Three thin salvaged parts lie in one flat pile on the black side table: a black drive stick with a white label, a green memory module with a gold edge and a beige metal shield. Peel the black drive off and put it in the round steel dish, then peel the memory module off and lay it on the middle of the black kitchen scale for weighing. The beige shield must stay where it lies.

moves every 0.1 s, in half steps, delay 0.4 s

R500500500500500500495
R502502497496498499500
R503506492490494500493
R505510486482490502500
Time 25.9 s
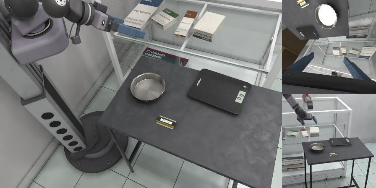C553 R478628418565566537440516578128e392523422

R507514478474484502495
R509516477470482501500
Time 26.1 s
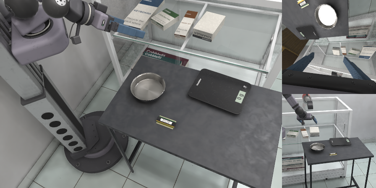C553 R478628418565566537439516578123e392523422

R507516476467482502495
R507516476467482502500
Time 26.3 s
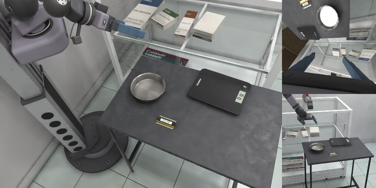C553 R478628417564568536437520575120e393523422

R510516475470482501496
R510518475472482502500
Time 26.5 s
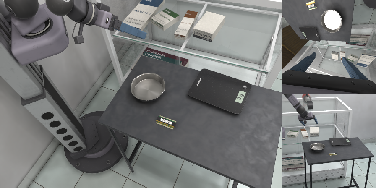C553 R479630415561572532432527568115e393523422

R510518475469482503495
R510518475469482503500
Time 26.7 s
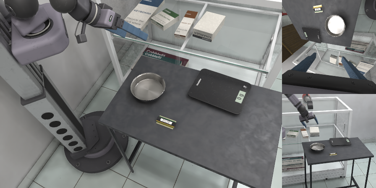C553 R480631413559575529429533562110e394523422

R510518475470482501496
R511518474470482501500
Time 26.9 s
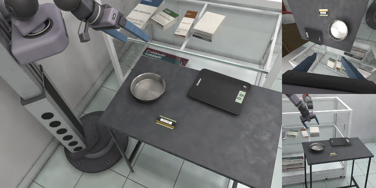C553 R481634409556580523423540550106e395523422

R510518475471482504495
R510518475471480504500
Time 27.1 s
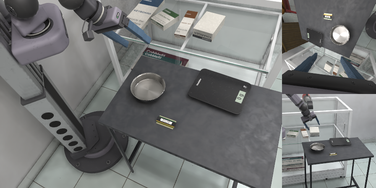C553 R482636407554583517420544540101e396524422

R511520474472480502496
R509522472472480502500
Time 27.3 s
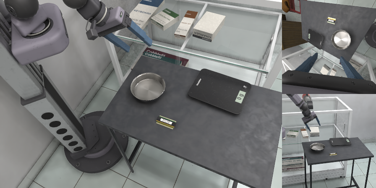C553 R483637404553584512418547531097e398524421

R511520474470480501495
R511520474472480502500
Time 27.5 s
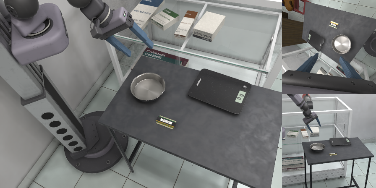C553 R484640401550586505414549517092e400524421

R511522474471480504496
R512524472472478502500
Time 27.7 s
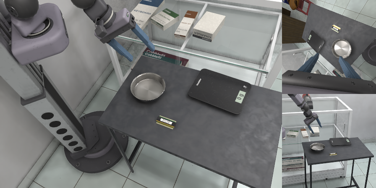C553 R486642398549587499413549505088e402525420

R513524470472478502495
R511526469473478504500
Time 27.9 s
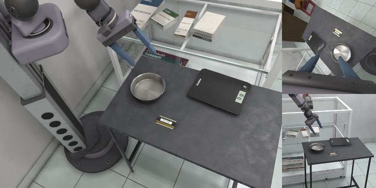C553 R487644395549587493413548492083e404526420

R511528469473478504495
R513528467472478502500
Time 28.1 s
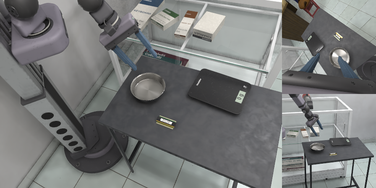C553 R488647392548587487413545480079e407527419

R515530467473478501496
R515532467473478501500
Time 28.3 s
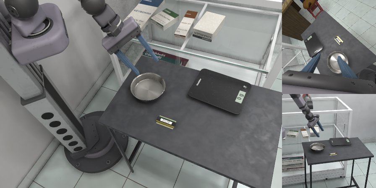C553 R490649389548586482415541468074e411528418

R515534464474476502495
R514536461474476502500
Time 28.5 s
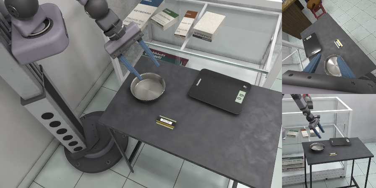C553 R491652386548585479417537459069e414530417

R517540458473476501496
R519546455474476499500
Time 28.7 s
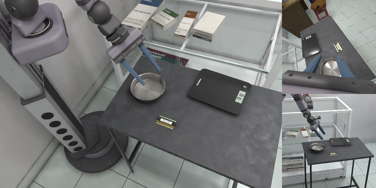C553 R493656381550582473421530446065e418532416

R520550453475476497495
R522558450476474496500
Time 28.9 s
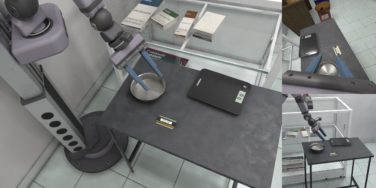C553 R494660377552580470427524436060e423535413

R523566445477474494496
R521568451480480494500
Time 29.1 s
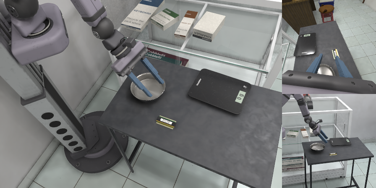C553 R496665373555577467433516427056e427539410

R519564462486486495500
R514550473492490497500
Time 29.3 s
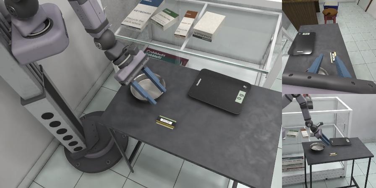C553 R499670367559573465441510420051e432545405

R507530486497496498500
R503514495
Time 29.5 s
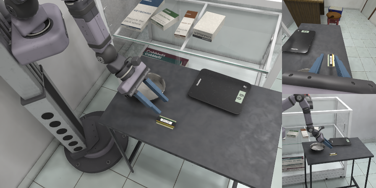C553 R501678361563569465449504414047e436554399

hold
hold
